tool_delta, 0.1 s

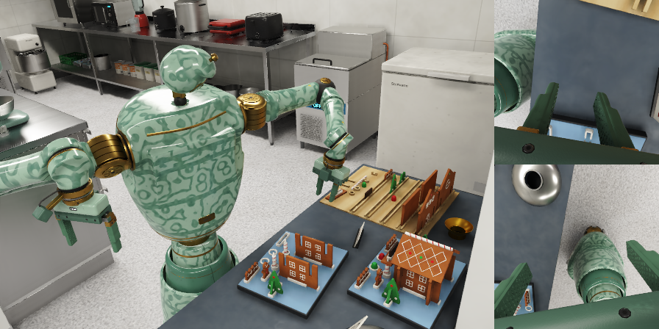R -394 548 724, 0 100 0, -96 0 29, 110. L 200 754 1169, -18 98 5, 73 17 -67, 42. Base. Camera 871, -4 47 88, 100 9 0

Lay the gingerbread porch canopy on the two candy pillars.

R500500500500500500500 L552488507495501505500 B500500500
